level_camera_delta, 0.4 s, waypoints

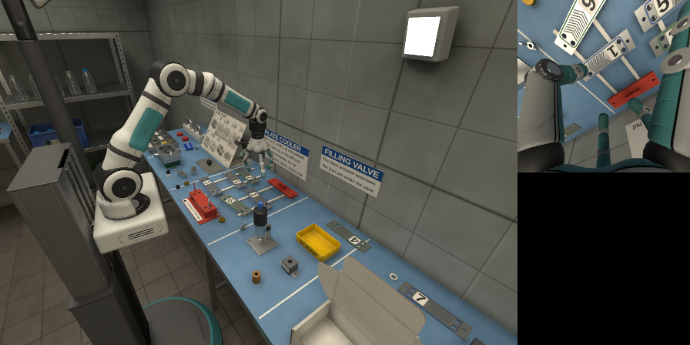R -5 579 1043, 0 100 0, 87 0 50, 80, tips 0 -48 147, 113 -36 130, 28 39 147, -29 39 147, -113 -36 130. Base. Camera 786, 0 51 86, 100 0 0

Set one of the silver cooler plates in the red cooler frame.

R500600500500500500501t500500500i500500500m500500500r500500500l500500500 B500500500
